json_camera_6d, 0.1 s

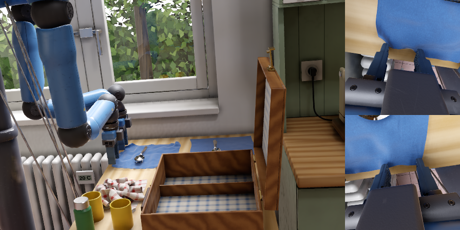R -229 169 1731, 7 95 30, -11 30 -95, 48. L -209 126 1875, 10 95 28, -11 29 -95, 48. Base. Camera 659, -10 -95 -28
{"right": {"position": [-0.229, 0.169, 1.731], "rotation": [0.992, -0.032, -0.123, -0.108, 0.302, -0.947], "gripper": 0.048}, "left": {"position": [-0.209, 0.126, 1.875], "rotation": [0.989, -0.064, -0.130, -0.106, 0.293, -0.950], "gripper": 0.048}, "base": [0.000, 0.000, 0.000]}

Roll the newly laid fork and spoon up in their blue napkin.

{"right": {"position": [-0.229, 0.170, 1.731], "rotation": [0.992, -0.032, -0.122, -0.107, 0.301, -0.948], "gripper": 0.048}, "left": {"position": [-0.209, 0.126, 1.875], "rotation": [0.988, -0.062, -0.139, -0.115, 0.294, -0.949], "gripper": 0.048}, "base": [0.000, 0.000, 0.000]}
